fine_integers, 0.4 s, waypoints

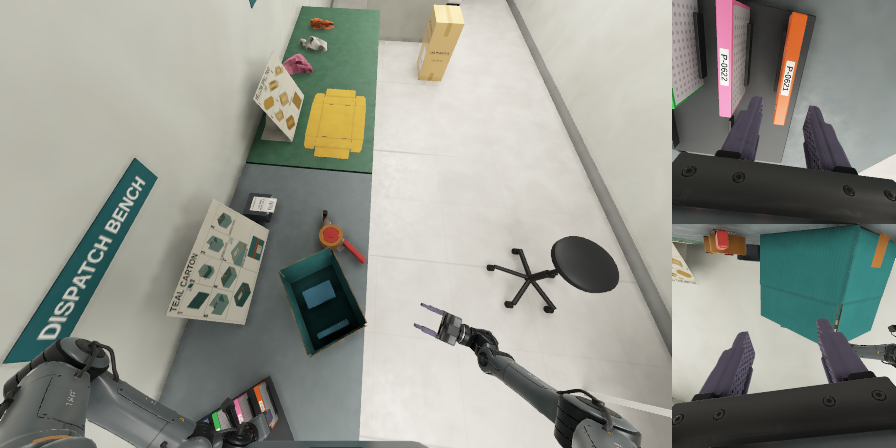R 279 -305 130, 41 91 -7, -89 38 -25, 64. L -12 224 141, 0 0 -100, 49 -87 0, 43. Base. Head 0 64. Camera 222 0 1004, 44 0 -90, 0 -100 0
27880,-30518,12992,-10841,12856,6759,6426,-1227,22447,14139,-30384,-7904,38,4280,0,0,0,-12,11202

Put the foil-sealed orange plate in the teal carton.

27871,-30512,12987,-10840,12856,6760,6426,-1261,22512,8461,-30429,-7784,37,4280,-6,-12,3,-15,11202
